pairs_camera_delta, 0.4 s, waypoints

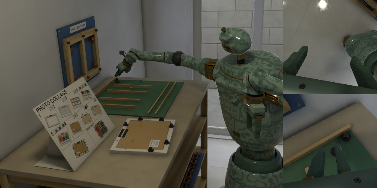R -159 -132 2461, -51 55 66, 59 -33 74, 21. L 442 142 1450, 5 94 34, -4 -34 94, 86. Base. Camera 791, -6 -94 -35

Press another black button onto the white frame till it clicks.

R: position x=+0 y=+13 z=+5 rotation rx=+0.2 ry=+0.2 rz=+0.3 | L: position x=+0 y=+0 z=+0 | base forward=+0 left=+0 turn_left=+0.0
